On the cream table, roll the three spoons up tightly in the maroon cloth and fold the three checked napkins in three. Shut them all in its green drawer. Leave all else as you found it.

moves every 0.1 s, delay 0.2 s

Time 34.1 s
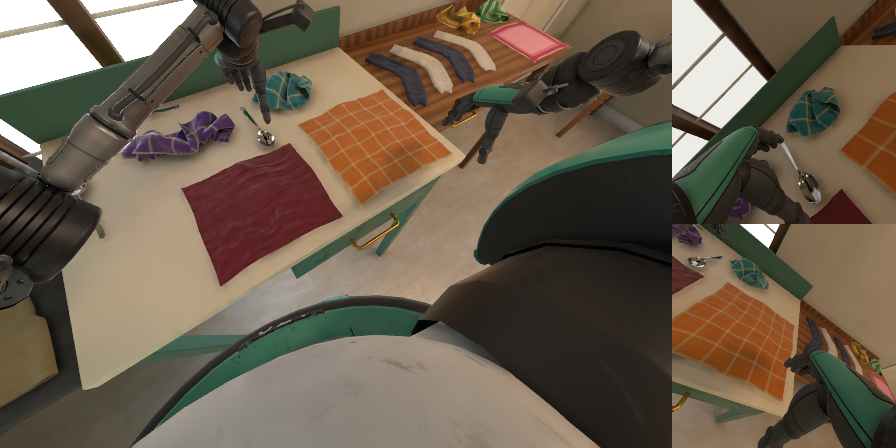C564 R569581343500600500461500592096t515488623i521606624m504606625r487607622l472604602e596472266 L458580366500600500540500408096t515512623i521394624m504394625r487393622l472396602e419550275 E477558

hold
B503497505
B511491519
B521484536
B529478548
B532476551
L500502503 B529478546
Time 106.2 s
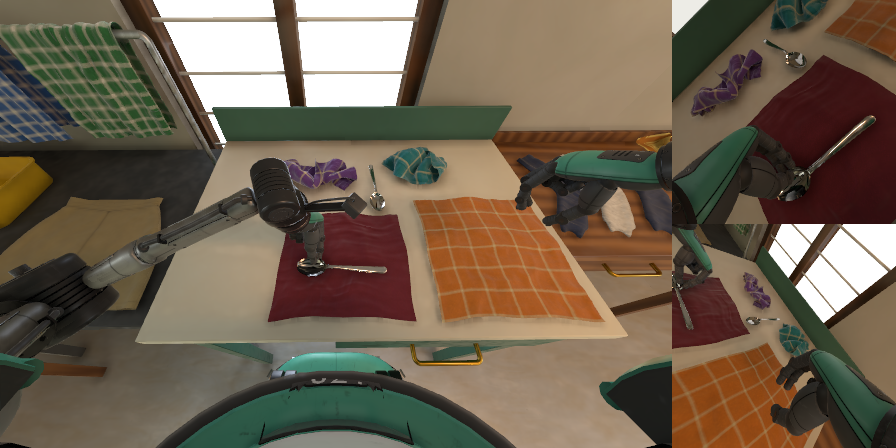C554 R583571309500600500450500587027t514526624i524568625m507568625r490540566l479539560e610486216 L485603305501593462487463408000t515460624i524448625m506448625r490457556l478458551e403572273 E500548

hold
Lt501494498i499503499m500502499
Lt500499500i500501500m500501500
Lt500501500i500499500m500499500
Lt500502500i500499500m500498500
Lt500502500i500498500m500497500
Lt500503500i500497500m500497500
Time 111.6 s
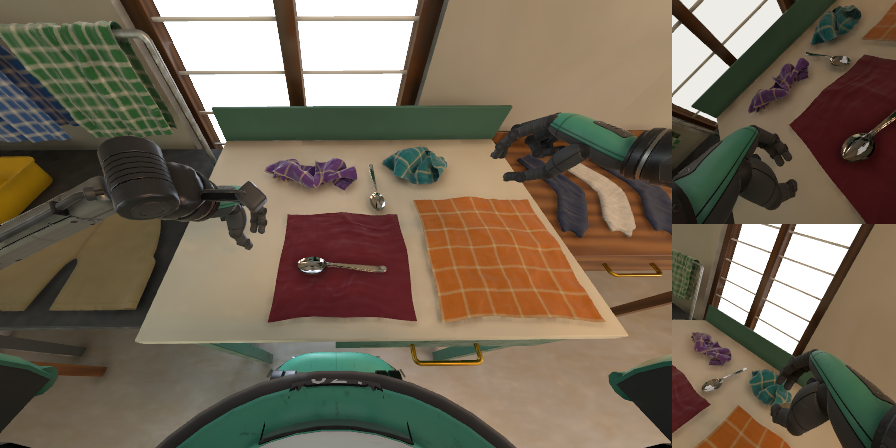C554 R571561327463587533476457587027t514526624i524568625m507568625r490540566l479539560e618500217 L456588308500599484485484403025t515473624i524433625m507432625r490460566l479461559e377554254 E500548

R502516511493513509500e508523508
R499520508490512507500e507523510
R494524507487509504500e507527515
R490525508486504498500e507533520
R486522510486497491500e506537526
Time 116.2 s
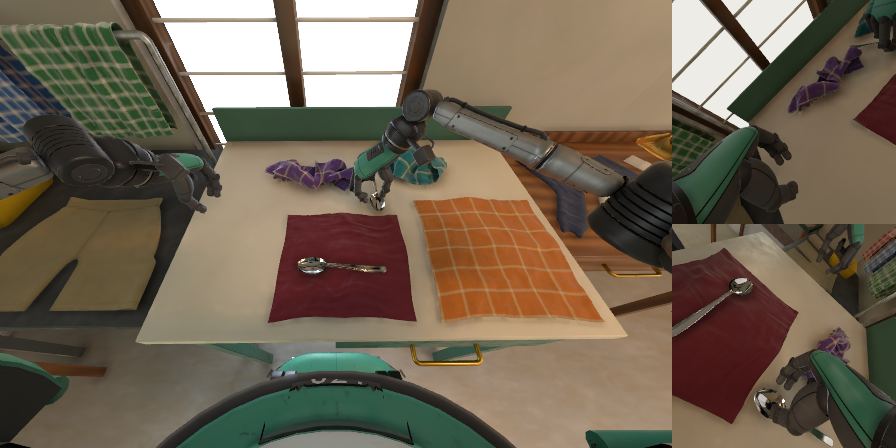C554 R520600345521598500402521499027t514526624i524568625m507568625r490540566l479539560e590547288 L428586330500600500482500402030t515476624i524431625m507430625r490460566l479461559e369535240 E500548

R502505499501500500500
R502505499
R501505499
R500504500
R500504500
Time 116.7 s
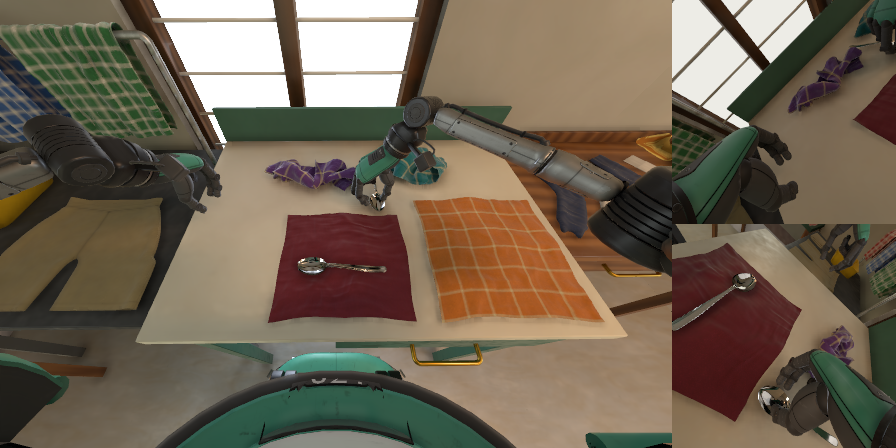C554 R521603345521598501402521499027t514526624i524568625m507568625r490540566l479539560e591548287 L428586330500600500482500402030t515476624i524431625m507430625r490460566l479460559e369535241 E500548

R500503500
R500503500
R500502500
R500503500
hold
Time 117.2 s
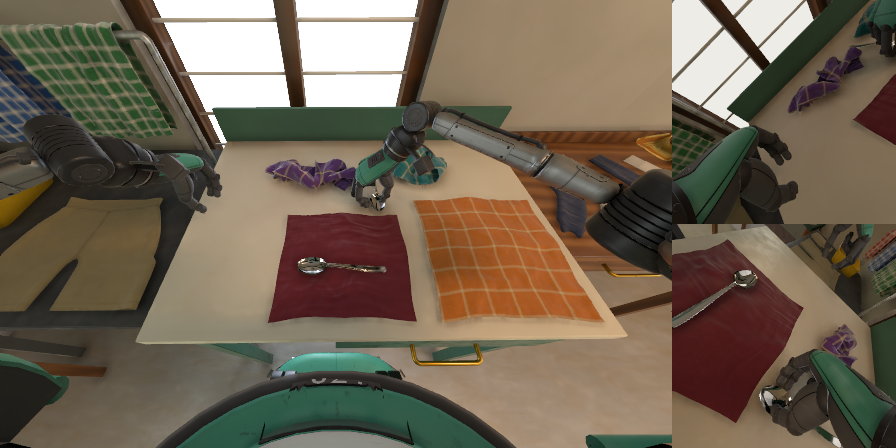C554 R521604345521598501402521499027t514526624i524568625m507568625r490540566l479539560e591548287 L428586330500600500482500402030t515476624i524431625m507430625r490460566l479461559e369535241 E500548

R500501500
R500500500
Ri500501501
hold
hold
R501500500
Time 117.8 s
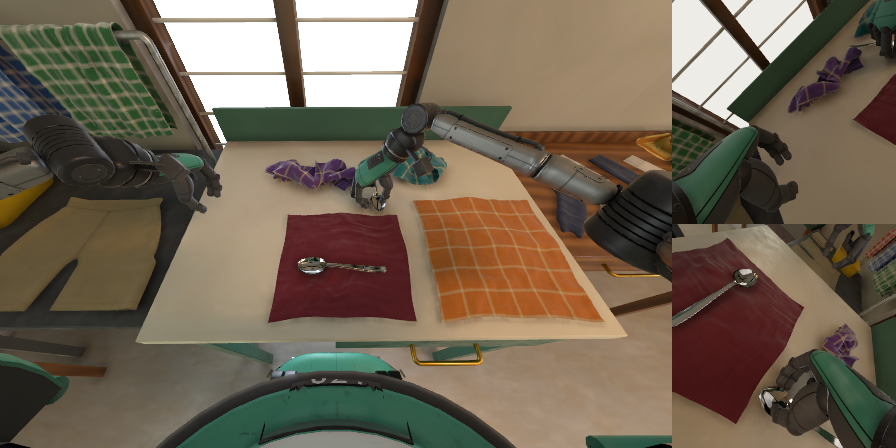C554 R521605345521598501402521499027t514526624i524568625m507568625r490540566l479539560e590549287 L428586330500600500482500402030t515476624i524431625m507430625r490460566l479460559e369535241 E500548

hold
Rt501502500i500496500m500497500
Rt501503501i500494500m500495500
Rt500503501i500494500
Rt500504500i500496500m500495500
Rt500505500
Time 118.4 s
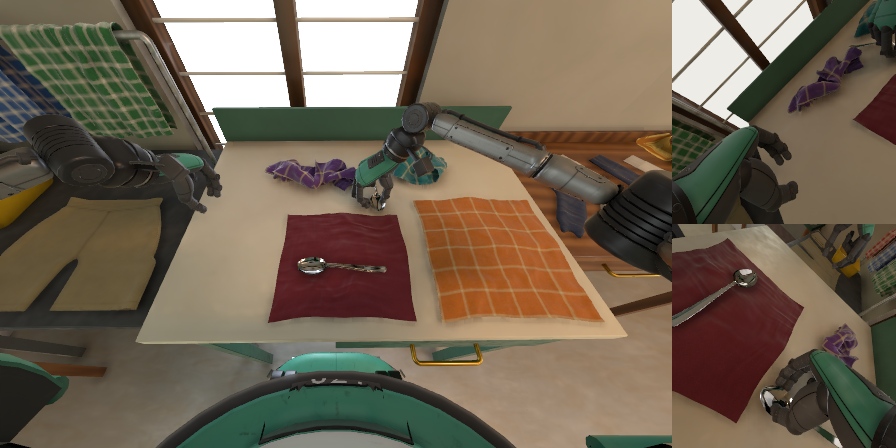C554 R522605345521598501402521499023t515527624i524565626m507565625r490540566l479539560e591549287 L428586330500600500482500402030t515476624i524431625m507430625r490460566l479461559e369535241 E500548

Rt500504499i500497499m500499499r500500499l500500499
Rt499500500i500499500m500499500r500499500l500500499
Rt500501500i500499500r500499500l501500500
Rt500505499i499498500m500497500r500500499l500500499
Rt500501500i500501500m499500500
Ri500501500r500501500l500500501
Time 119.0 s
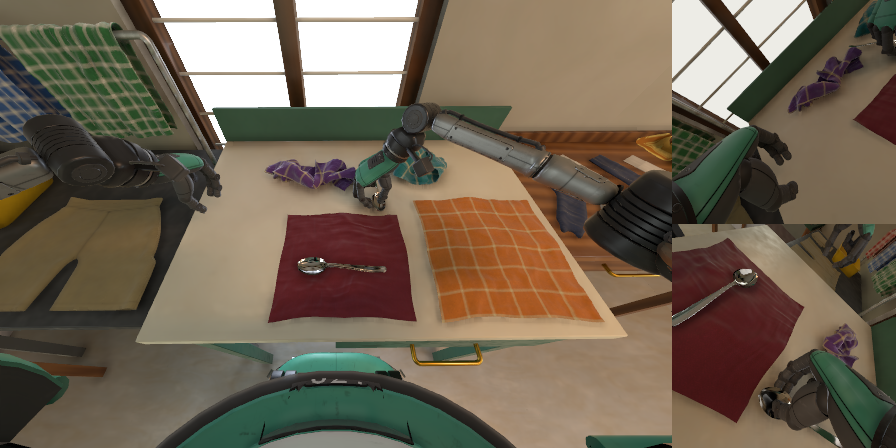C554 R522605345521598501402521499013t515532624i524560625m507561625r490540566l479539559e591549287 L428586330500600500482500402030t515476624i524431625m507430625r490460566l479460559e369535241 E500548

Rm500501500l500500501
Rr500500501
Rt500503500i500496500m500497500
Rt500505500i500495500m500496500
Ri500495500m500496500
Rt500504500i500494500m500496500
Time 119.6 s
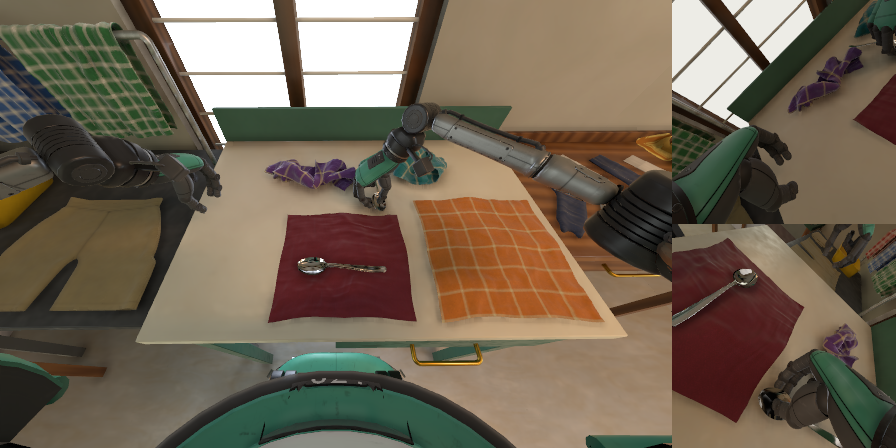C554 R522605345521598501402521499009t515534624i524558626m506559625r490540566l478539560e591549287 L428586330500600500482500402030t515476624i524431625m507430625r490460566l479461559e369535241 E500548

Rt500504500i500495500m500496500
Rt500504500m500495500
Rt500501500m500500499
Rt501505498i499496499m500499499r500500499l501500499
Rt501510496i498495498m500497498r500500497l501500497
hold
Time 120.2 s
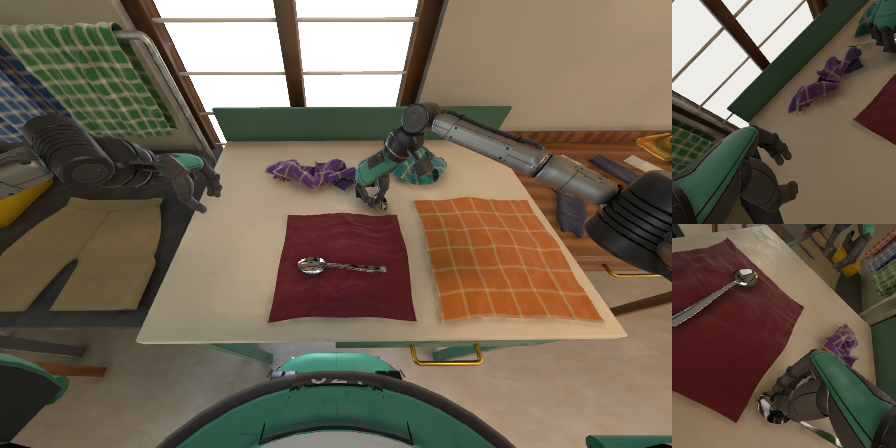C554 R521605345521598501402521499000t515539625i524552626m506554626r490540566l478539560e591549287 L428586330500600500482500402030t515476624i524431625m507430625r490460566l479461559e369535241 E500548

Rt501510497i499494498m500495498r500500497l501500497
Ri499494498r500500497l501500497
hold
Rr500500497l500500498
R500498500r500500497l500500498
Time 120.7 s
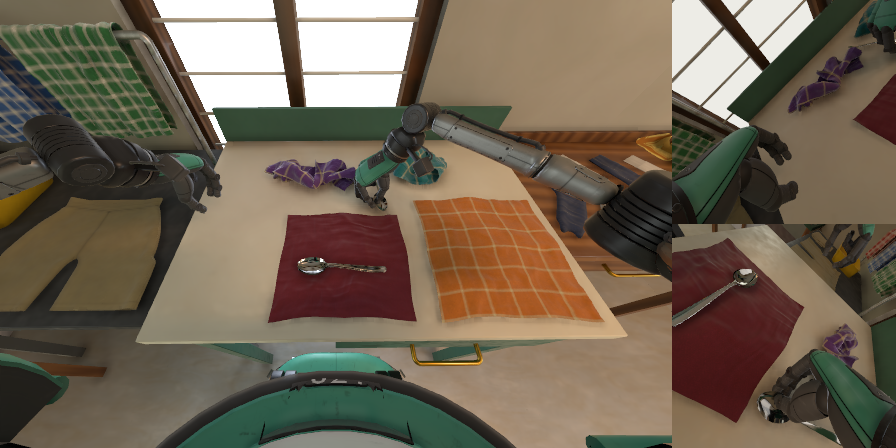C554 R522605345521598501402521499000t515540624i524551626m507554625r490540562l479539556e591549287 L428586330500600500482500402030t515476624i524431625m507430625r490460566l479461559e369535241 E500548

R500496499
R499495499
R499494499t502510497r500501498l500501499
R499492499
R499489498
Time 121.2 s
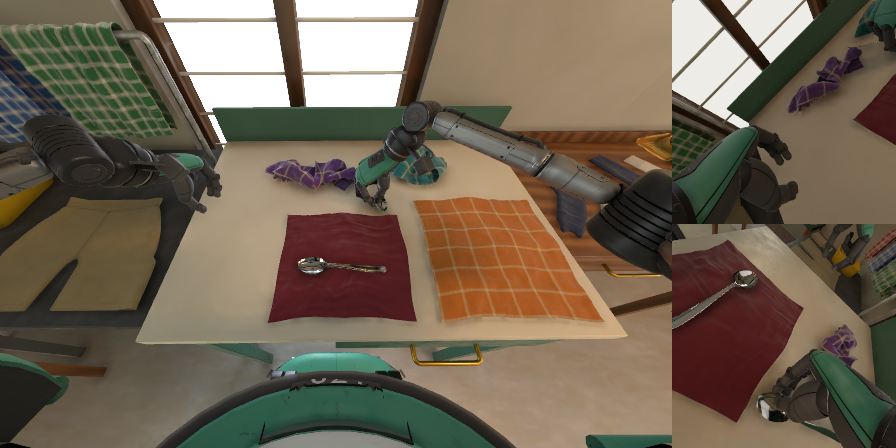C554 R521604345521598501402521499000t515540624i524551626m507553625r490540559l479539553e591548287 L428586330500600500482500402030t515476624i524431625m507430625r490460566l479460559e369535240 E500548

R498487497m499496498r499501499l500501499
R497484497500502500500
R496479496499505500500
R495475495499508500500r500502499l500501499
R495475494500511499500
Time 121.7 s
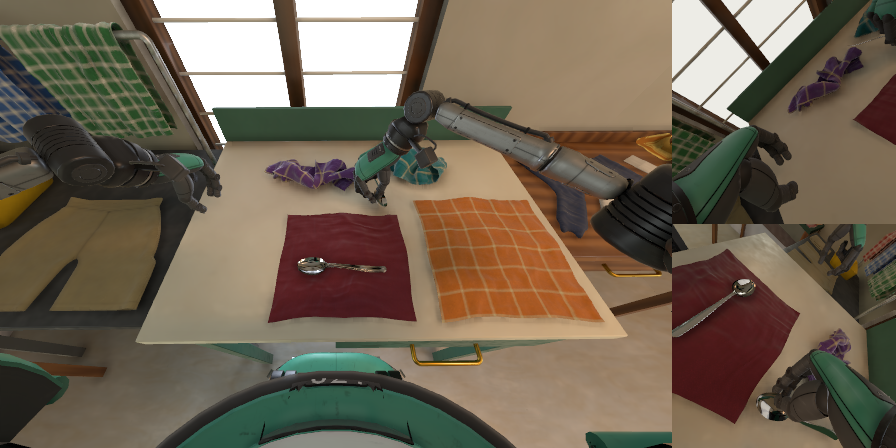C554 R521598344521598501402521500000t515540624i524551626m506553625r490541557l478541551e591547287 L428586330500600500482500402030t515476624i524431625m507430625r490460566l479460559e369535240 E500548

R494479493500512499500
R493487493500513499500
R493494492499513499500
R492499492499513499500
R492499491499513499500
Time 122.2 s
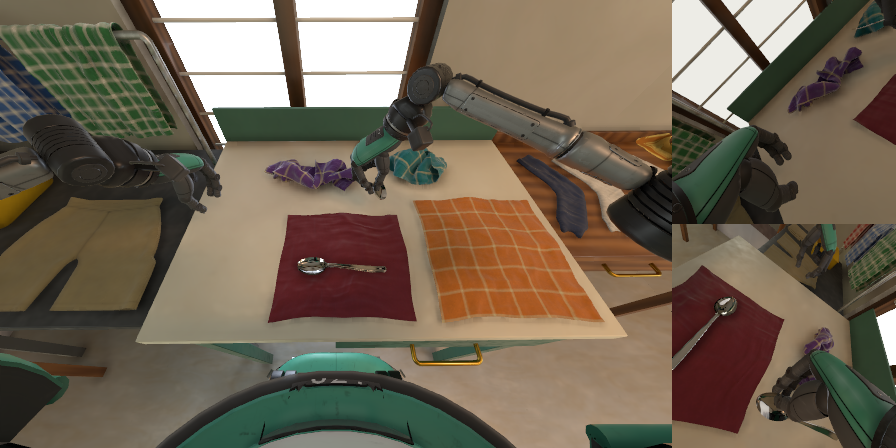C554 R518588341522598496404522517000t515540624i524551626m506553625r490543556l478542550e593543287 L428586330500600500482500402030t515476624i524431625m507430625r490460566l479461559e369535241 E500548

R491500490499514499500e501496500
R491500490499515499500
R490500490499515499500
R489500489499515499500
R489500489499516499500
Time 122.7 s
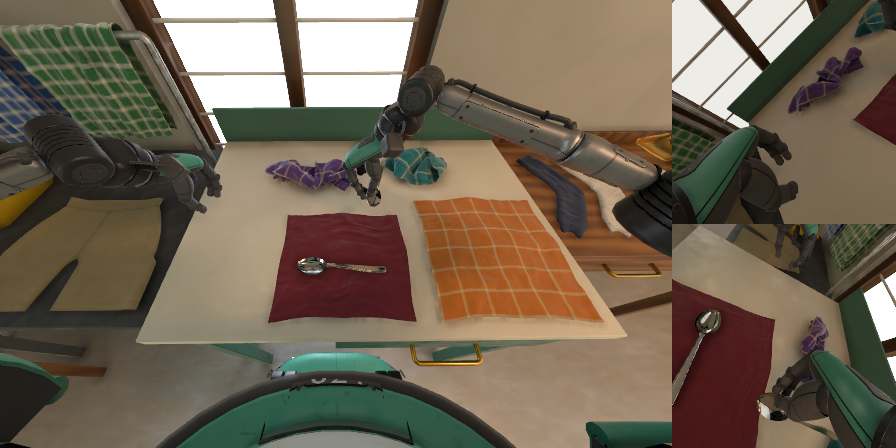C554 R514588337522597489410524537000t515540624i524551626m506553625r490543556l478542550e594542287 L428586330500600500482500402030t515476624i524431625m507430625r490460566l479460559e369535241 E500548

R489500489499516499500
R488500488499516499500
R488500487499516499500
R488501488499517499500
R488501488499517499500
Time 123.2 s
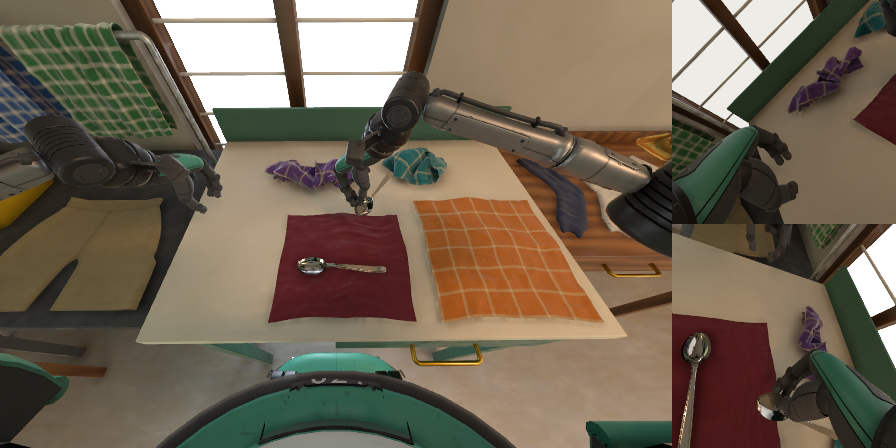C554 R508588331520596482424527560000t515540624i524551626m506553625r490543556l478542550e592542288 L428586330500600500482500402030t515476624i524431625m507430625r490460566l479461559e369535241 E500548

R488501488499516499500e491498506
R489501488498516498500
R489501488498516499500
R489501488499516499500
R489501488499515499500
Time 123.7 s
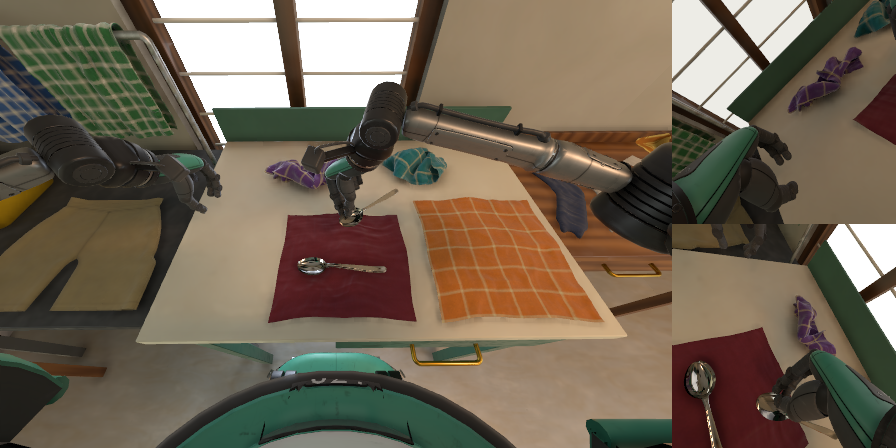C554 R502589324515595474448530580000t515540624i524551626m506553625r490543556l478542550e588542291 L428586330500600500482500402030t515476624i524431625m507430625r490460566l479460559e369535241 E500548

R489501489499514499500
R490502490498513499500
R491502490499513499500
R491502490499512499500
R493501492499510499500
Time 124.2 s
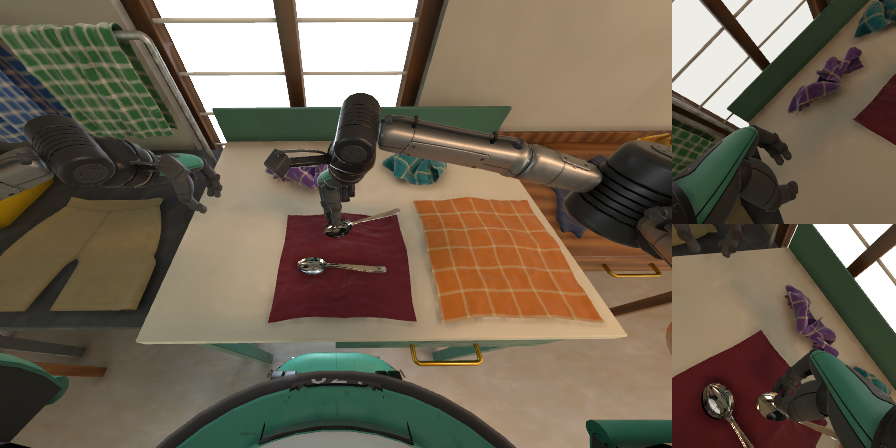C554 R496590318509594468470533590000t515540624i524551626m506553625r490543556l478542550e582544293 L428586330500600500482500402030t515476624i524431625m507430625r490460566l479461559e369535241 E500548

R496500495
R499500499500502500500
R500500500
hold
R499500499499501499500
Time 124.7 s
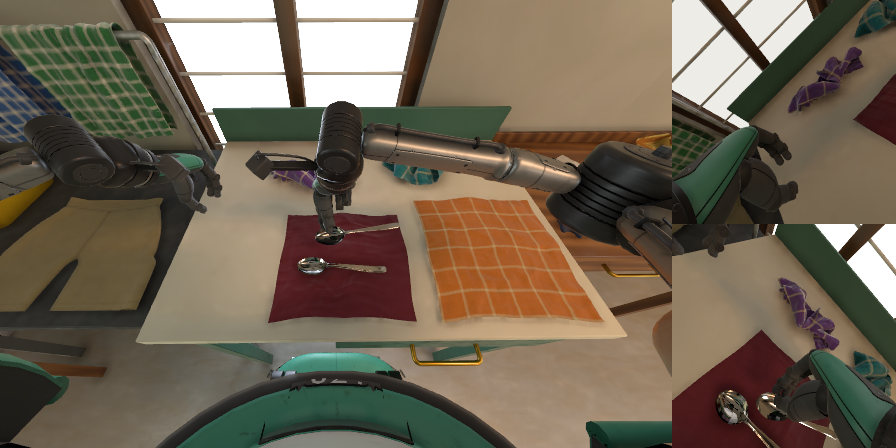C554 R493590315506594466483534593000t515540624i524551626m506553625r490543556l478542550e579545295 L428586330500600500482500402030t515476624i524431625m507430625r490460566l479460559e369535241 E500548

R496502496498505498500
R493505494498509496500
R492507492498512495500e482500506
R491508492497514494500e480499507
R491508492497514495500e479502505
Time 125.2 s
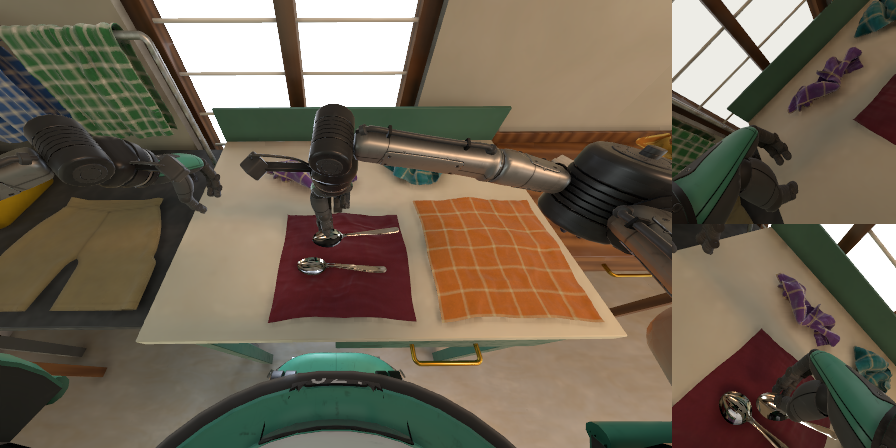C554 R492591314506593464491536593000t515540624i524551626m506553625r490543556l478542550e576545296 L428586330500600500482500402030t515476624i524431625m507430625r490460566l479460559e369535241 E500548

R491510491497512495500e480505504
R492509492498510496500t503511496m500497499e484502503
R494510493499508497500e487499503
R496508494499504498500e492496503
R496508495499502499500e495496502
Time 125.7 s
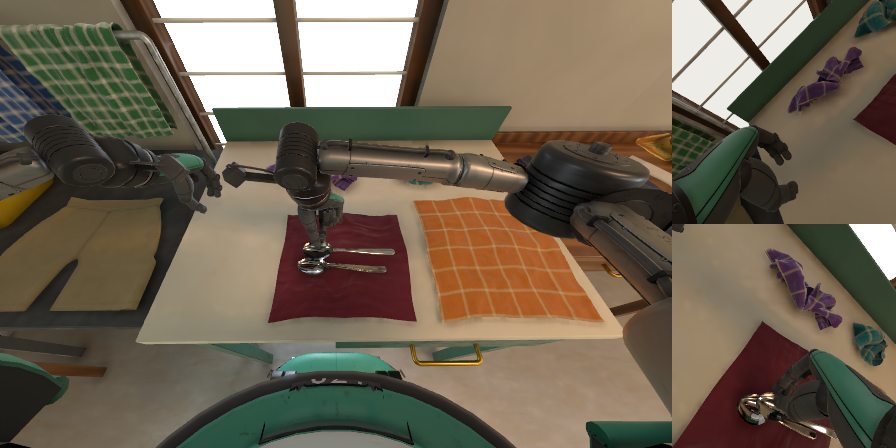C554 R487596309506591458514541590000t515540624i524551626m506554625r490543556l478542550e566546298 L428586330500600500482500402030t515476624i524431625m507430625r490460566l479461559e369535241 E500548

R498507496t502510496m499495498
R498506497
R499506497
R499504499
hold
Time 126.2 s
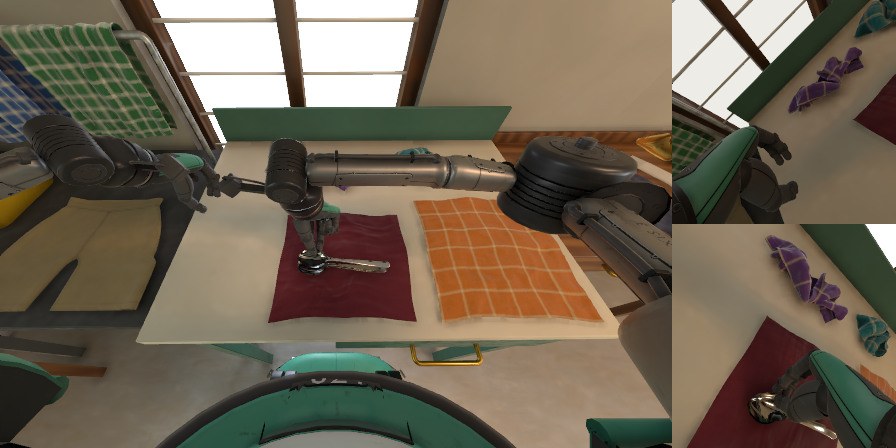C554 R486600307505590457519541589000t515540624i524551626m506553625r490543556l478542550e563545299 L428586330500600500482500402030t515476624i524431625m507430625r490460566l479460559e369535241 E500548

R500501500
hold
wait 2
R500500498501498501500
R499500498501497501500
R500501498501497501500
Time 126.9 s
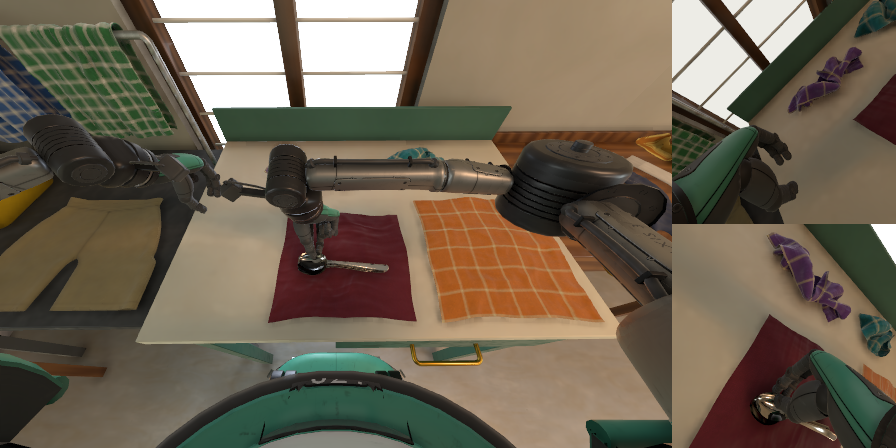C554 R485601307505590457519541589000t515540624i524551626m506553625r490543556l478542550e563546299 L428586330500600500482500402030t515476624i524431625m507430625r490460566l479460559e369535241 E500548

R500501499500498501500
R500502499
R500502499
R500502499
R500502500
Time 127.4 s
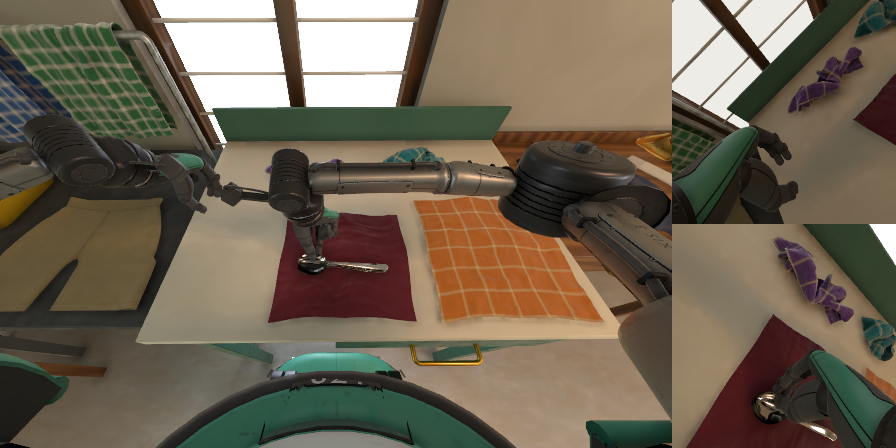C554 R485602306505591458515541590000t515540624i524551626m506553625r490543556l478542550e564546298 L428586330500600500482500402030t515476624i524431625m507430625r490460566l479460559e369535241 E500548

R500502500
R500502500
R500503500
R500499500
hold
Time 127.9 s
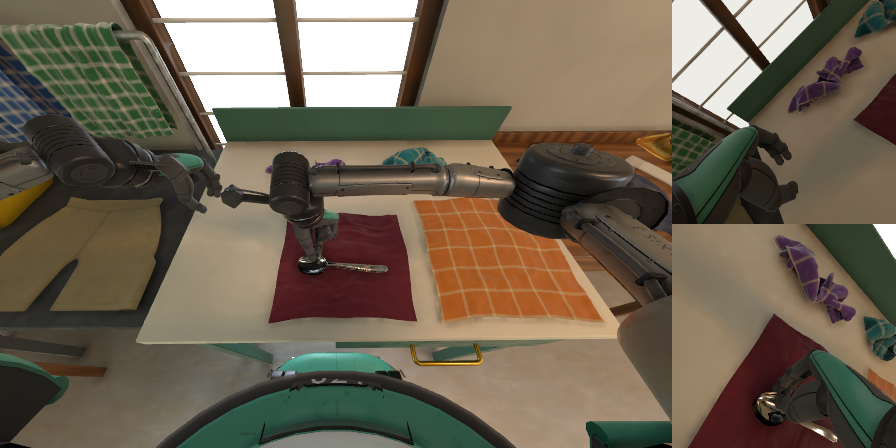C554 R485603306505591458515541590000t515540624i524551626m506553625r490543556l478542550e564547298 L428586330500600500482500402030t515476624i524431625m507430625r490460566l479461559e369535241 E500548

hold
hold
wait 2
Rt501506498i499497499m500497498
Rt500502500i500499500m500499500
Rt500499500i500501500m500501500
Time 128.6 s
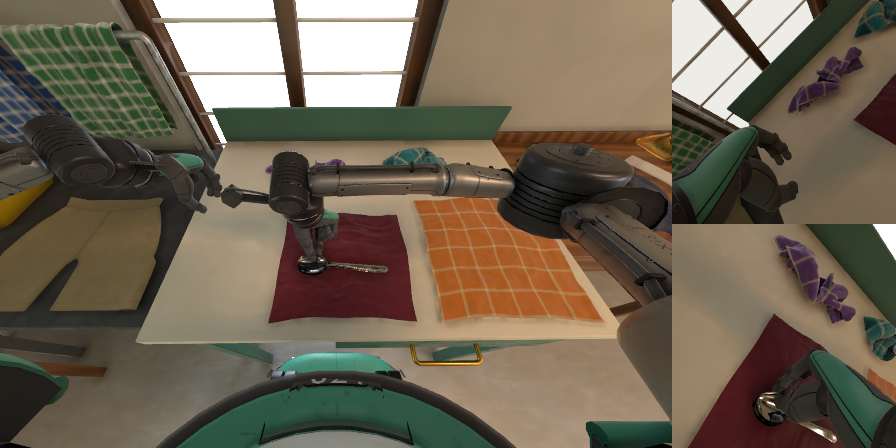C554 R485603306505591458515541590000t515540624i524551626m506553626r490543556l478542550e564547298 L428586330500600500482500402030t515476624i524431625m507430625r490460566l479460559e369535241 E500548

Rt500499500i500501500m500502500
Rt500498500i500503500m500502500
Rt500498499i501507501m500503500
Rt501494500i501512500m500507500r500499502l500499501
Rt501491500i500516499m500507500r500497503l501498505
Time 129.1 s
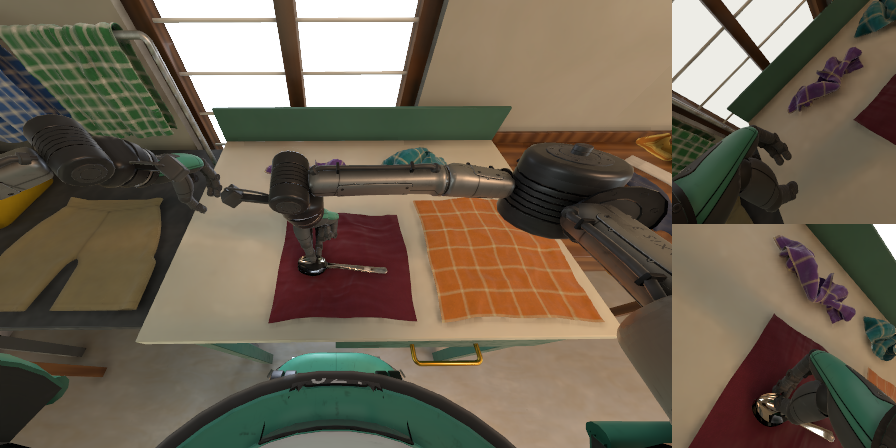C554 R485603306505591458515541590000t514537624i524550626m506555625r490543556l478542550e564547298 L428586330500600500482500402030t515476624i524431625m507430625r490460566l479461559e369535241 E500548

Rt501494500i500512499r500498506l500499504
Rt500498500i500504499r500499504l501498504
Rl501499504
Rr500500502l501499504
Rr500500502
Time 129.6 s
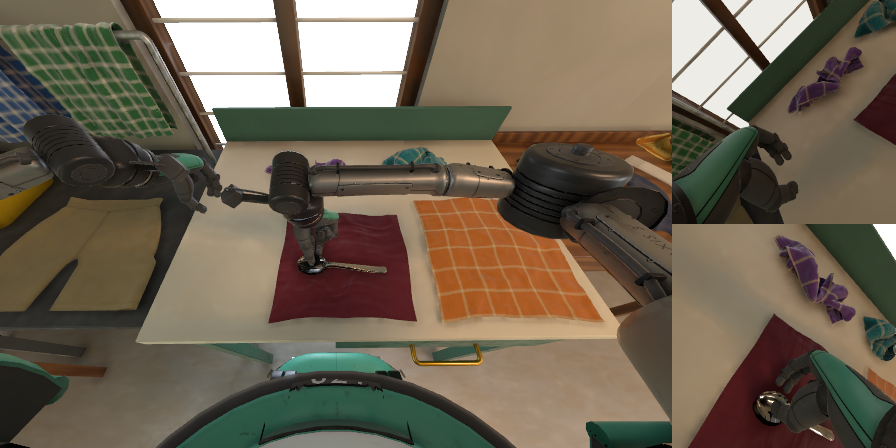C554 R485603306505591458515541590020t515530624i524566626m506563626r490540561l478540555e564547298 L428586330500600500482500402030t515476624i524431625m507430625r490460566l479461559e369535241 E500548

Rr500500502
Rr500500502l500500501
Rr500500502
Rr500500502
hold
R501497500
R500494500 L501500499
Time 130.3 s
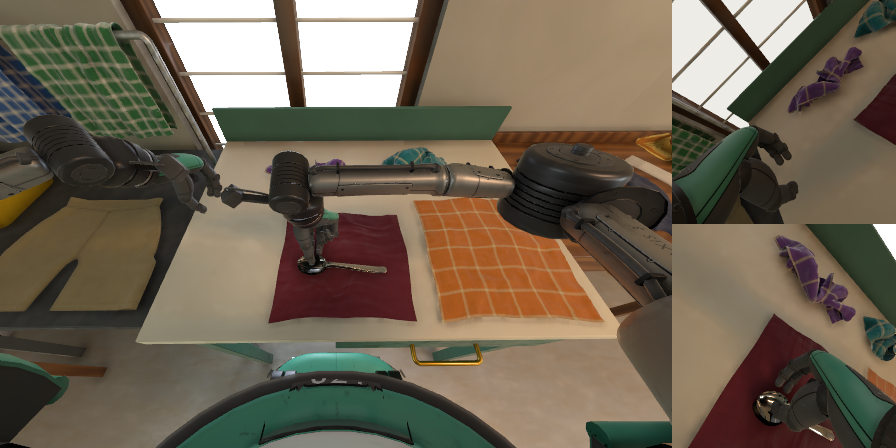C554 R485603306505591458515541590018t515530624i524564625m506563626r490540565l478539559e564547298 L428586330500600500482500402030t515476624i524431625m507430625r490460566l479461559e369535241 E500548

R500491500 L503500499
R500490499m500501499 L505500499
R500490500 L507500498
R500490500t500499500i500501500m500501500 L509500497
R500490500 L511500497
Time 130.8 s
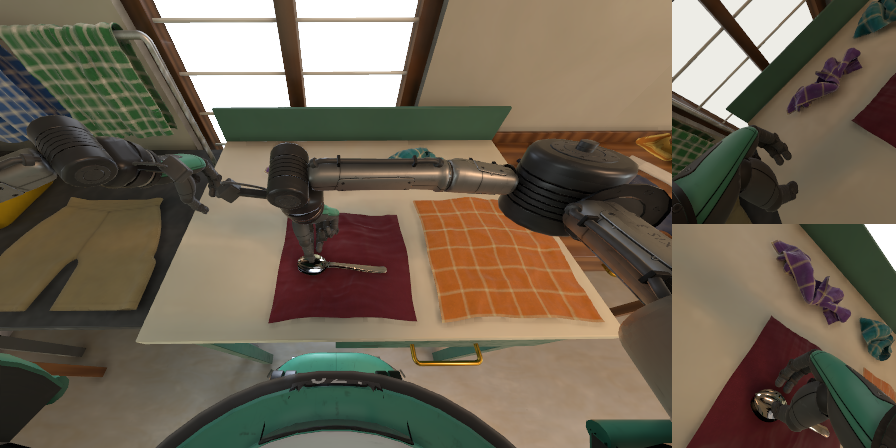C554 R485600306505591458515541590019t515530624i524564625m506563625r490540566l479539559e564546299 L429586330500600500482500402030t515476624i524431625m507430625r490460566l479461559e369536241 E500548

R503490501501500500500t500498500m500502500 L513500496
R509490503503499501500t500499500i500501500m500501500 L517500495500499500500
R519490505505497501500t500498500i500502500m500502500 L521501493t500501500i500499500
R530490508508496502500 L527502492500498500500
R540491511511495503500t500497500i500503500m500503500 L531502490500497500500m500499500
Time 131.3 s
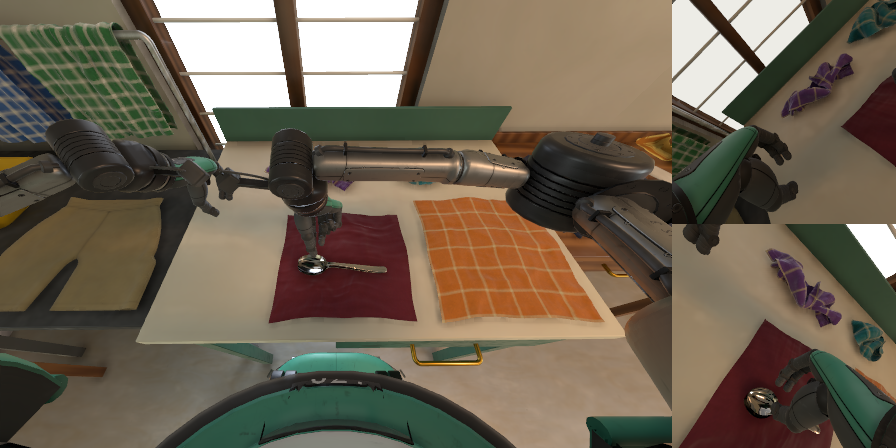C554 R488595307505592461513538591022t515528624i524565625m506565625r490540566l479539559e566544299 L436587328500600500483500401030t515476624i524431625m507430625r490460566l479461559e370540243 E500548

R547491512514493503500e555488480 L535502489500496500500
R551492512515492503500t500497500i500503500m500503500e559487472 L536502488500496500500t501501500i500499500m500499500
R552493513515493503500e559490464 L536503488500497500500
R551495513514494503500t500497500i500503500m500503500e556493458 L534503489500497500500m500499500
R547496511513494503500e550493454 L531502490500497500500t500501500
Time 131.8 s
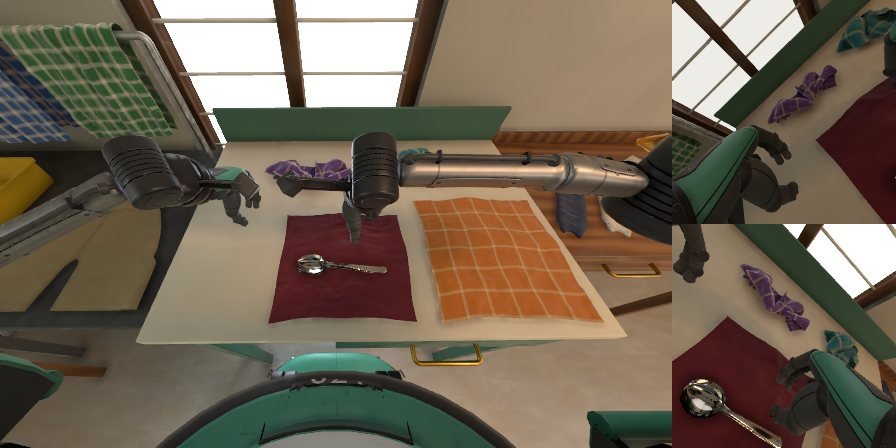C554 R509591313503598482502518598029t515525624i524569625m506569625r490540566l479539559e589539290 L452588322500600500488500401032t515477624i524430625m507429625r490460566l479460559e376554252 E500548

R538496509511495502500 L525501492500497500500
R522497505506497501500 L514500495
R507500502502499500500 L505501498
hold
R499500500
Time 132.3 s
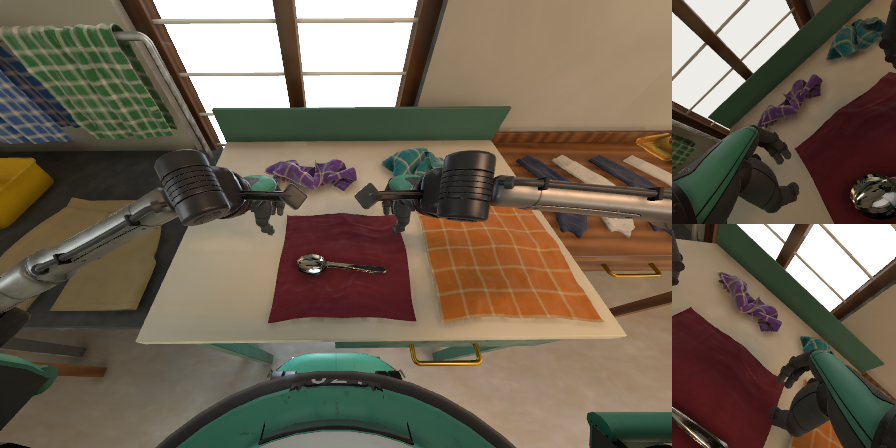C554 R527589318500600500493500600034t514523624i524571625m506571625r490540566l479539559e611536271 L464589319500600500493500400034t515478624i524429625m507429625r490460566l479461559e386564262 E500548

hold
hold
B494499500
B482498500
B465496500
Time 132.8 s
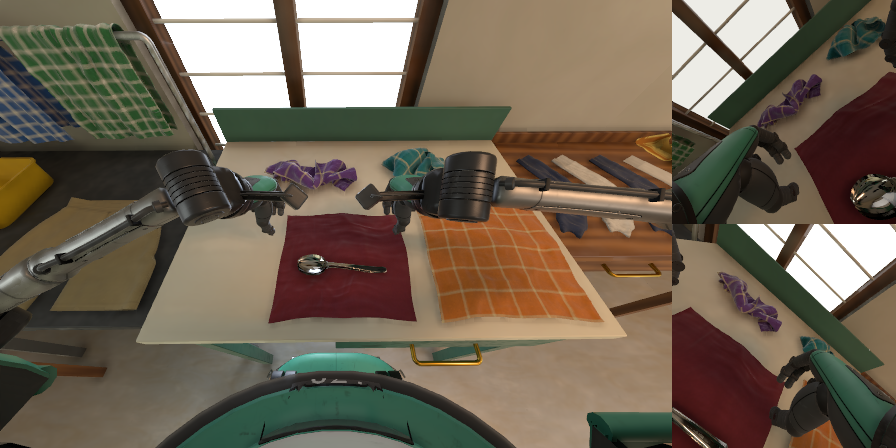C554 R527589318500600500493500600034t514523624i524571625m506571625r490540566l479539559e611536271 L464589319500600500492500400034t515478624i524429625m507429625r490460566l479460559e386565262 E500548

B452495500
B443494501
B443493501
B448494500
B460495500
